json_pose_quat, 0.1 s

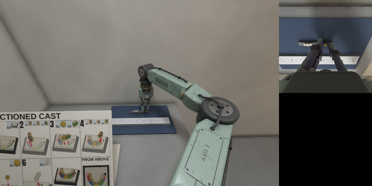R 794 52 57, 0 0 -100, 16 -99 0, 18. Base. Camera 244 12 519, 83 12 -54, 14 -99 0
{"arm": {"position": [0.794, 0.052, 0.057], "rotation": [0.000, 0.997, 0.080, 0.000], "gripper": 0.018}, "base": [0.000, 0.000, 0.000]}

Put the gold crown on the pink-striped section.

{"arm": {"position": [0.794, 0.052, 0.056], "rotation": [0.000, 0.997, 0.076, 0.000]}}
